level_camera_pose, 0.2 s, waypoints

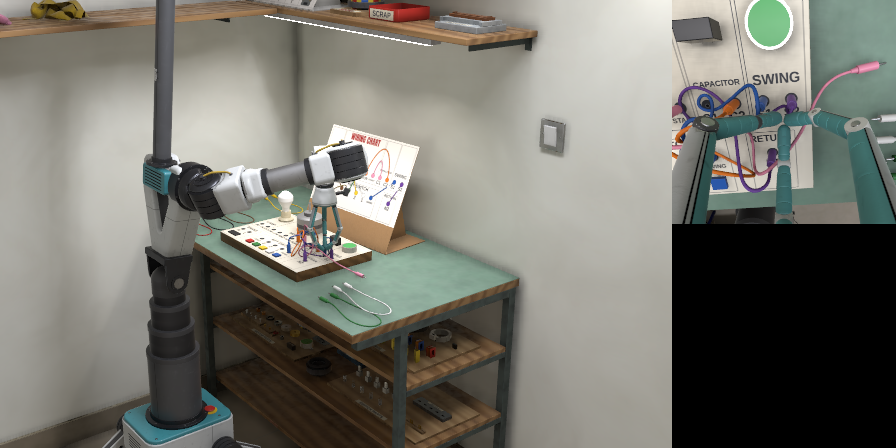R -36 1042 2668, 0 100 0, 4 0 -100, 4, tips 0 -9 199, 6 3 197, -8 5 199. Base. Camera 1935, 0 34 94, 100 0 0
R491760917500600500504500400004t500500500i500500500m500500500 B500500500

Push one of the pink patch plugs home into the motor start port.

R491762917499600499504499400000t500505500i500500502m505498500
